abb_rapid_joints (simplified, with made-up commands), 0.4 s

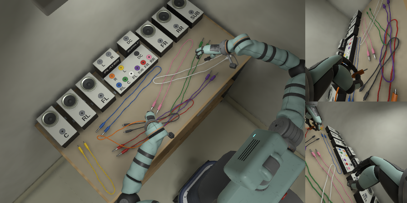R joints 42 83 -10 109 105 -66 23, 560 -315 228, 22 13 -97, 84 48 25, 23, tips 13 22 105, 18 57 105, 4 57 105. L joints 74 43 -52 110 74 -94 58, 555 54 114, 14 17 -97, -76 65 0, 1, tips 15 -31 90, 15 -50 91, 5 -38 53. Torso joints 161. Base. Camera 289 304 1421, 23 -25 -94, -73 -68 0
T_ROB_R: MoveAbsJ [42.2,82.6,-9.8,109.1,104.8,-66.0,22.7], v10, fine, tool0;
T_ROB_R: g_MoveTo 22.5;
T_ROB_R: Set_thumb [12.9,22.0,104.7];
T_ROB_R: Set_index [17.7,57.1,105.1];
T_ROB_R: Set_middle [3.5,57.1,105.4];
T_ROB_L: MoveAbsJ [74.4,43.3,-51.6,109.7,74.5,-94.4,58.1], v10, fine, tool0;
T_ROB_L: g_MoveTo 0.5;
T_ROB_L: Set_thumb [15.1,-30.7,90.2];
T_ROB_L: Set_index [15.1,-50.0,91.5];
T_ROB_L: Set_middle [5.3,-37.5,52.6];
Set_torso [160.9];
Set_base [0.0,0.0,0.0];

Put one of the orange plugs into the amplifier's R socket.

T_ROB_R: Set_thumb [12.7,22.0,104.7];
T_ROB_R: Set_index [17.7,56.9,104.5];
T_ROB_R: Set_middle [3.5,56.5,105.4];
T_ROB_L: MoveAbsJ [78.0,38.6,-56.2,106.9,64.6,-94.2,47.8], v100, fine, tool0;
T_ROB_L: g_MoveTo 0.0;
T_ROB_L: Set_thumb [16.1,-40.0,85.0];
T_ROB_L: Set_index [17.3,-41.2,87.0];
T_ROB_L: Set_middle [5.3,-37.6,52.5];
Set_base [0.1,0.0,0.0];
